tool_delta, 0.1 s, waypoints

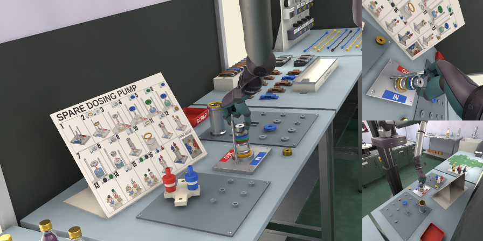R 111 456 1222, 18 96 23, -79 0 62, 15, tips 14 25 124, 16 66 125, 6 43 72, -10 40 64, -21 39 58. Base. Camera 1369, -4 32 95, 99 13 0

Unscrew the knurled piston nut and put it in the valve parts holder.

R506498498508498529485t502514497i502489496m500500497r500500498l501501497 B500500500
